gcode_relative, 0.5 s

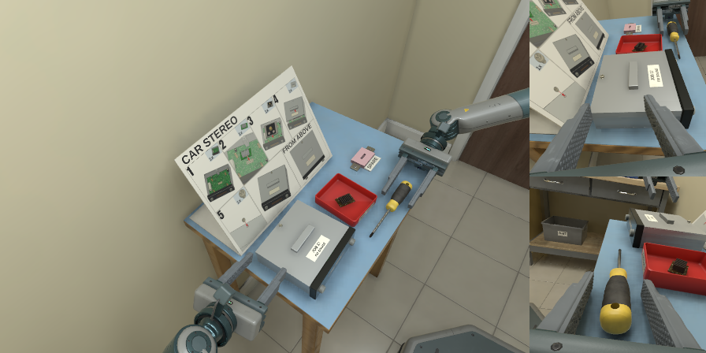R 478 -222 20, 9 96 -28, 100 -9 0, 64. L 641 167 100, 9 -88 -47, -99 -10 0, 70. Base. Camera 406 423 815, 40 -50 -77, -82 -56 -7

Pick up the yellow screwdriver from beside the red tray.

T1 G91 G1 X0.4 Y0.2 Z-0.3 A0.2 B0.1 C0.0 S0.2
